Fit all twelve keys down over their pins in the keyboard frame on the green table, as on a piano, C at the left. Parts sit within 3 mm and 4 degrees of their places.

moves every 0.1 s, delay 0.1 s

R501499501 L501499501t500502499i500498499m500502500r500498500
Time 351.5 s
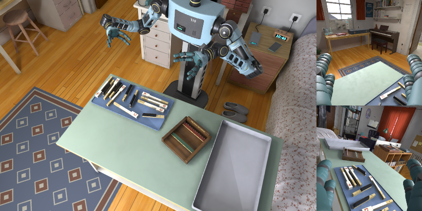C556 R439737526548507413417471452112t519434631i519566631m481566631r481434631e472770607 L531703443412507454454499589112t519566631i519434631m481434631r481566631e639746477

Lt500513494i500487494m500504500r500496500
Lt500522488i500482490m500516504r500484504
L501500501t500518489i500483490m500520505r500480505
Li500488492m500520504r500480504
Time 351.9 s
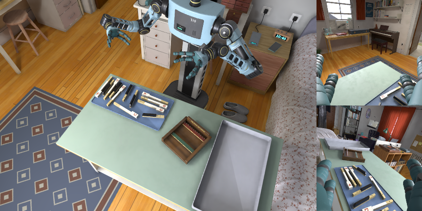C556 R439737526548507413417471452112t519434631i519566631m481566631r481434631e472770607 L531703443412507454454499589112t519583623i519421625m481442633r481558633e639745477

Li500493495m500520502r500480502
Lm500520500r500480500
Lm500517499r500483499
Lm500514498r500486498
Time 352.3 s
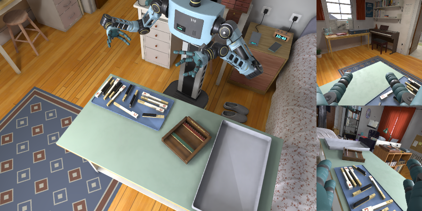C556 R439737526548507413417471452112t519434631i519566631m481566631r481434631e472770607 L531703443412507454454499589112t519588619i519413619m481466636r481534636e640746477

Lm500510498r500490498
Lm500508497r500491497
Lm500507497r500493497
Lm500506497r500495497
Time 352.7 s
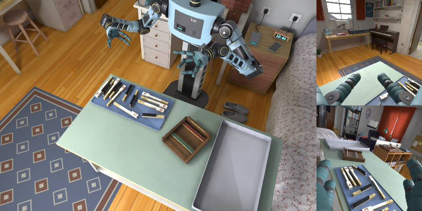C556 R439737526548507413417471452112t519434631i519566631m481566631r481434631e472770607 L531703443412507454454499589112t519588619i519412619m481479633r481521633e640746477

hold
Lm500502499
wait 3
L502499502
hold
hold
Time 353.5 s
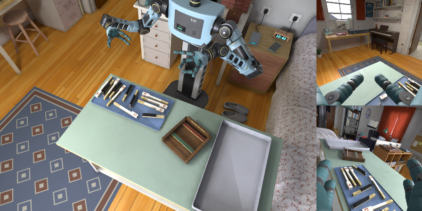C556 R439737526548507413417471452112t519434631i519566631m481566631r481434631e472770607 L531703443412507454454499589112t519588619i519412619m481483631r481517631e640746477

hold
L501500501
L498504502500502499500
L495511504500504497500
L489523508500507494500
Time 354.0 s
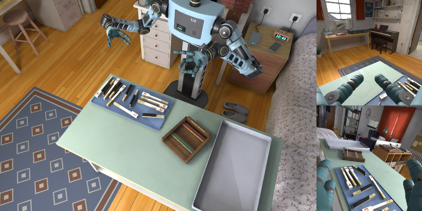C556 R439737526548507413417471452112t519434631i519566631m481566631r481434631e472770607 L530704444411508455454499589112t519588619i519412619m481483631r481517631e640746477

L484535512500511490500
L478547517500515487500
L474554519500517485500
L472558520500519485500
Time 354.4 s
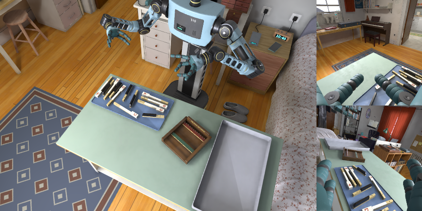C556 R439737526548507413417471452112t519434631i519566631m481566631r481434631e472770607 L525716447408517466466504594112t519588619i519412619m481483631r481517631e641744477

L472560520500519484500
L471561521500519484500
L471561522500519483500
L471560522500520483500
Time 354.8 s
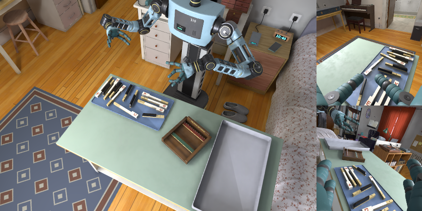C556 R439737526548507413417471452112t519434631i519566631m481566631r481434631e472770607 L515736454407534485487508599112t519588619i519412619m481483631r481517631e637744475

L471560522500520483500
L471560522500520484500
L471560522500519484500
L471560522500519484500
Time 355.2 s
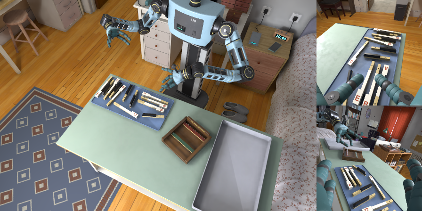C556 R439737526548507413417471452112t519434631i519566631m481566631r481434631e472770607 L505756461414550505510508599112t519588619i519412619m481483631r481517631e626749471

L471560522500518484500
L472561521500518485500
L474560520500516486500e453512503
L479555516500513488500e459511506
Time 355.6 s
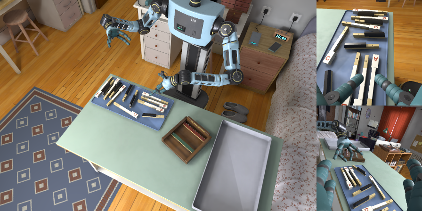C556 R439737526548507413417471452112t519434631i519566631m481566631r481434631e472770607 L495776468427564522532504595112t519588619i519412619m481483631r481517631e612754470

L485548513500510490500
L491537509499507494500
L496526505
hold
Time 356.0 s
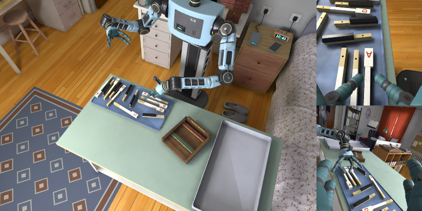C556 R439737526548507413417471452112t519434631i519566631m481566631r481434631e472769607 L490792472437571530543500590112t519588619i519412619m481483631r481517631e600757472

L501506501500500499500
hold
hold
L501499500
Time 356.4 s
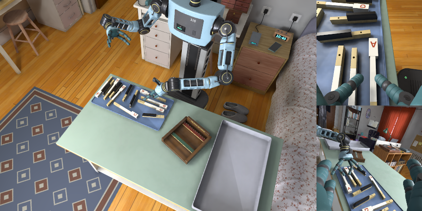C556 R439737526548507413417471452112t519434631i519566631m481566631r481434631e472770607 L490795473438572531544500590112t519588619i519412619m481483631r481517631e599757472

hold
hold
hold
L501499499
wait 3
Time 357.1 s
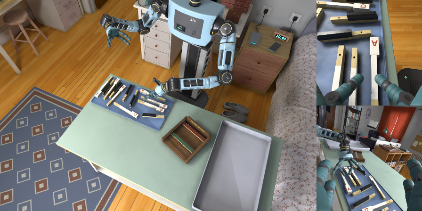C556 R439737526548507413417471452112t519434631i519566631m481566631r481434631e472769607 L490794472438572530544500590112t519588619i519412619m481483631r481517631e599757472

hold
L499500504
L496502509
L493506514
L491510516
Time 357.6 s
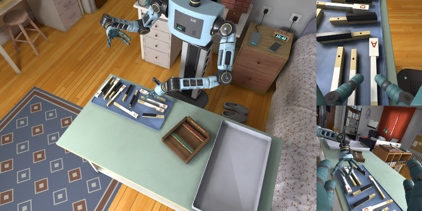C556 R439737526548507413417471452112t519434631i519566631m481566631r481434631e472769607 L489795474438572530544500590112t519588619i519412619m481483631r481517631e598757473

L493514513
L496516508
L499515503
L501514501
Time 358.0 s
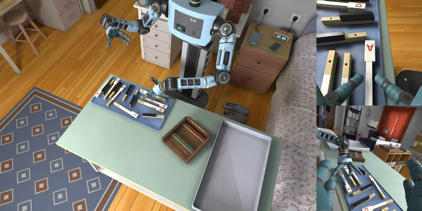C556 R439737526548507413417471452112t519434631i519566631m481566631r481434631e472769607 L486799477438572530544500590112t519588619i519412619m481483631r481517631e596759474

L501510501
L501507501
hold
hold
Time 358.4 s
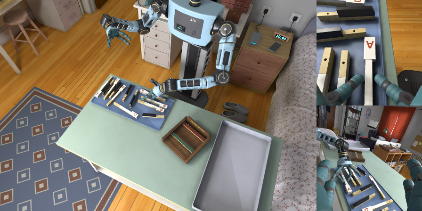C556 R439737526548507413417471452112t519434631i519566631m481566631r481434631e472769607 L486803478438572530544500590112t519588619i519412619m481483631r481517631e596760475

hold
hold
Lm500512498r500488498
hold
hold
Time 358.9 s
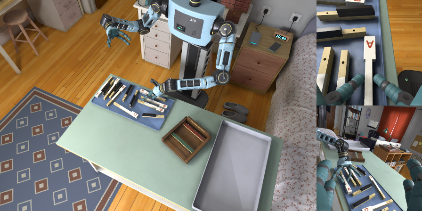C556 R439737526548507413417471452112t519434631i519566631m481566631r481434631e472769607 L486803478438572530544500590112t519588619i519412619m481487631r481513630e596760475

Lm500513496r500488497
Lm500514496r500487496
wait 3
Lr500486495
hold
hold
L501494500
L502486500500499501500
L503471496500498501500
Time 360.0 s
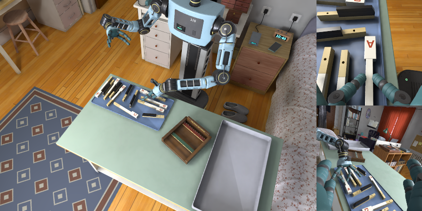C556 R439737526548507413417471452112t519434631i519566631m481566631r481434631e472769607 L486803478438572530544500590112t519588619i519412619m481488632r481512632e596760475

L507459490500496501500
L517457475500491500500
L526464460500485500500
L534476447500481500500e533491492
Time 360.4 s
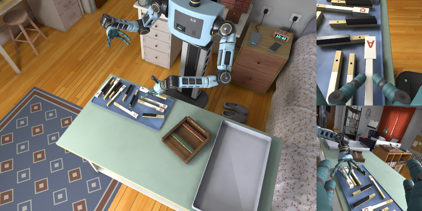C556 R439737526548507413417471452112t519434631i519566631m481566631r481434631e472769607 L488792475436572528540500592112t519588619i519412619m481488633r481512632e599757472

L537486441500479500500
L539493439500478500500
L539497438500477500500
L539499438500477500500
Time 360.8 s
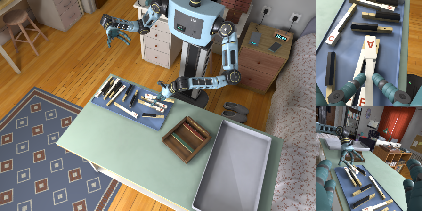C556 R439737526548507413417471452112t519434631i519566631m481566631r481434631e472770607 L499786456432572513518500598112t519588619i519412619m481488633r481512632e610754470

L539500438500477500500
L539500438500478500500
L539499438500478500500
L539499438500477500500
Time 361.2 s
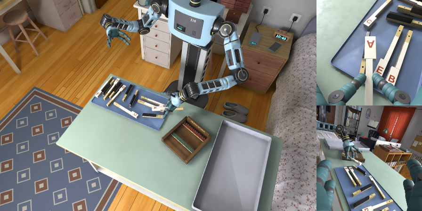C556 R439737526548507413417471452112t519434631i519566631m481566631r481434631e472770607 L512786436431572495493499600112t519588619i519412619m481488633r481512632e619751470

L539499439499477500500
L539499439499477500500
L539500439499477499500
L538499439500477500500
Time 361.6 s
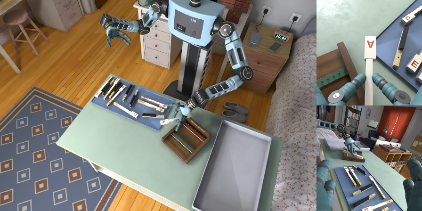C556 R439737526548507413417471452112t519434631i519566631m481566631r481434631e472770607 L524786415434572478468499595112t519588619i519412619m481488633r481512632e624748470

L538500439500477499500
L537500442499478500500
L535501448499480499500
L531503457499483500500
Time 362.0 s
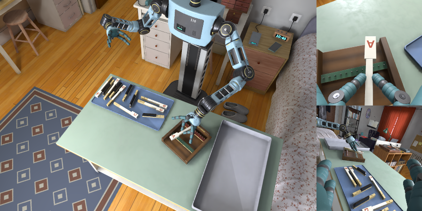C556 R439737526548507413417471452112t519434631i519566631m481566631r481434631e472770607 L537786395442572463445499584112t519588619i519412619m481488633r481512632e624746468

L526505467500486499500
L519506478500490500500
L513505488499494500500e496504501
L507504495499497500500
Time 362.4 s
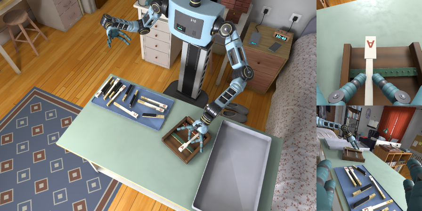C556 R439737526548507413417471452112t519434631i519566631m481566631r481434631e472770607 L546787382449572454432499573112t519588619i519412619m481488633r481512632e623745467

hold
hold
hold
hold
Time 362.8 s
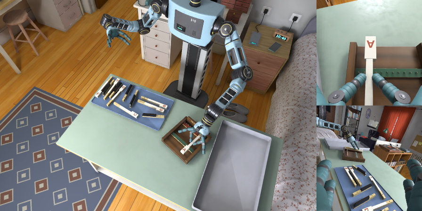C556 R439737526548507413417471452112t519434631i519566631m481566631r481434631e472770607 L548789380450572452430500571112t519588619i519412619m481488633r481512632e622746468

hold
hold
L500499502
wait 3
L501501502499499501500
L501503503
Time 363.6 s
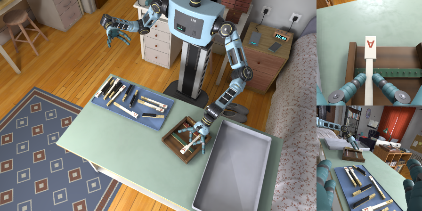C556 R439737526548507413417471452112t519434631i519566631m481566631r481434631e472770607 L548789381450572452430500571112t519588619i519412619m481488633r481512632e622746468

L501504504499499502500
L501503503498499502500
L501502502
L502501502497500502500
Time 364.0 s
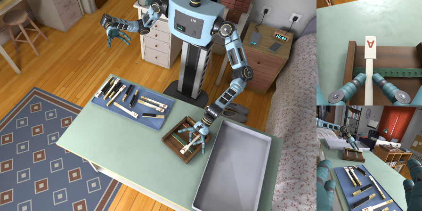C556 R439737526548507413417471452112t519434631i519566631m481566631r481434631e472770607 L548790381449570450429499571112t519588619i519412619m481488633r481512632e623747469

L502502502498500502500
L501503502498500502500
L500504501
L500505501499500501500
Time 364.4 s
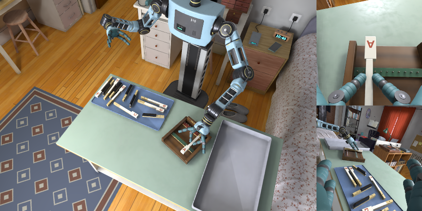C556 R439737526548507413417471452112t519434631i519566631m481566631r481434631e472770607 L548791381448568448429500571112t519588619i519412619m481488633r481512632e625747470

L500506501
L501507501
L501508501
L501508501501500499500
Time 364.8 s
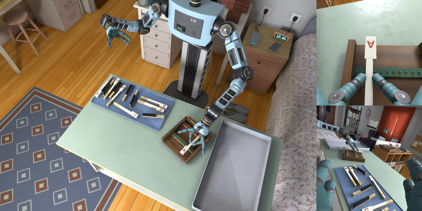C556 R439737526548507413417471452112t519434631i519566631m481566631r481434631e472770607 L548793381448568448429500571112t519588619i519412619m481488633r481512632e624748470

L500508501
L500508501
L500508501501500499500
L501508501501500499500
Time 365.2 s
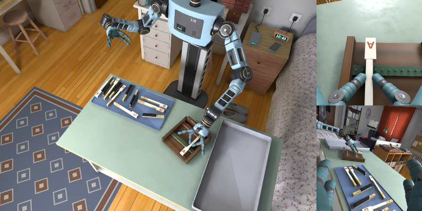C556 R439737526548507413417471452112t519434631i519566631m481566631r481434631e472770607 L548796381448569449429500571112t519588619i519412619m481488633r481512632e623749470

hold
L501503501
hold
hold
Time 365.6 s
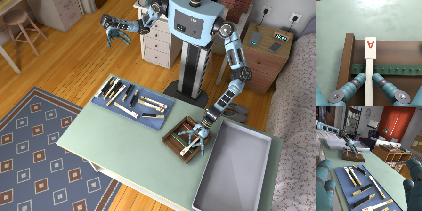C556 R439737526548507413417471452112t519434631i519566631m481566631r481434631e472770607 L548798381449569449429499571112t519588619i519412619m481488633r481512632e622749470

hold
Lm500496500r500506500
Lm500494500r500510500
Lm500492500
Lm500495500r500506500
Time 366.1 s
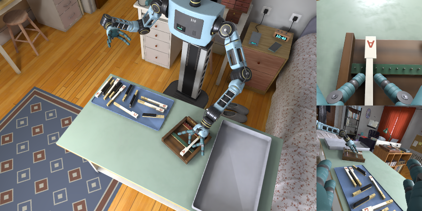C556 R439737526548507413417471452112t519434631i519566631m481566631r481434631e472770607 L548798381449569449429500571112t519588619i519412619m481485633r481518632e622749470

Lm500499499r500499499
Lm500502499r500497499
Lm500502499r500496499
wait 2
L500495501
L500489501
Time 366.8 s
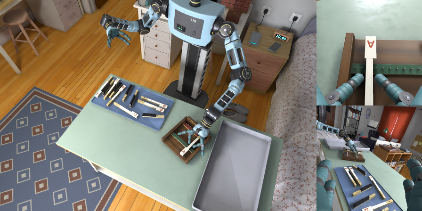C556 R439737526548507413417471452112t519434631i519566631m481566631r481434631e472770607 L548798381449569449429500571112t519588619i519412619m481483632r481517631e622749470

L501478501
L501469501
L500463501
L500463500
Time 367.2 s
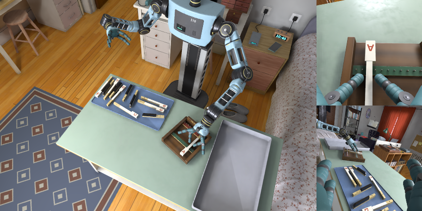C556 R439737526548507413417471452112t519434631i519566631m481566631r481434631e472770607 L548793382449569449429500571112t519588619i519412619m481483632r481517631e624748469

L500470501
L501479500
L500488501
L501494501
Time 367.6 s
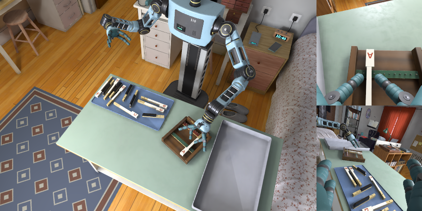C556 R439737526548507413417471452112t519434631i519566631m481566631r481434631e472770607 L548782381449569449429500570112t519588619i519412619m481483632r481517631e626744468

hold
hold
hold
hold
B502503506
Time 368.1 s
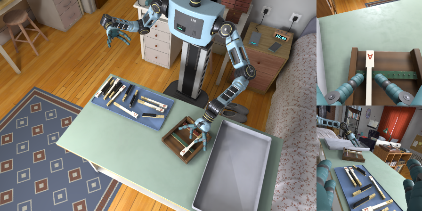C556 R439737526548507413417471452112t519434631i519566631m481566631r481434631e472770607 L548781381449569449429500571112t519588619i519412619m481483632r481517631e626744468

B507507518
B512513532
B517518544
B521523555
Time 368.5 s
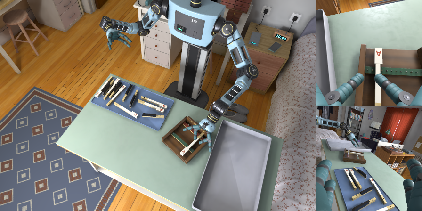C556 R442737518552507415419471449112t519434631i519566631m481566631r481434631e471770599 L557780378452569447426500567112t519588619i519412619m481483632r481517631e631744467

B524527564
B526531572
B528533577
B529534581
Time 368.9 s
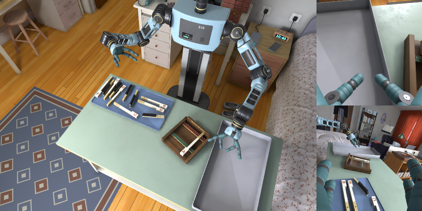C556 R457737484566507425430471435112t519434631i519566631m481566631r481434631e471770570 L595781366462570439415500553112t519588619i519412619m481483632r481517631e652744468

B529534581
B528534579
B527532575
B525529569
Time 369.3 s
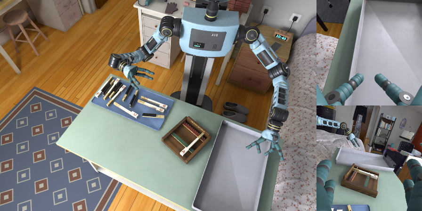C556 R486737445581507442446471421112t519434631i519566631m481566631r481434631e480770532 L647781362476570432406500533112t519588619i519412619m481483632r481517631e679744474

B522525561
B518521550
R498500502 B514516538
B510511526
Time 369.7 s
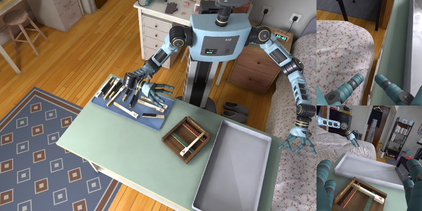C556 R514737420590507458461471412112t519434631i519566631m481566631r481434631e492770505 L687782367488569429401499515112t519588619i519412619m481483632r481517631e699744483

B505505513
hold
hold
hold
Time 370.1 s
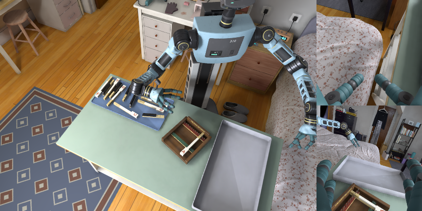C556 R522737414592507462465471411112t519434631i519566631m481566631r481434631e497770498 L698781369492569428401499511112t519588619i519412619m481483632r481517631e704744486

L500500500
hold
hold
hold
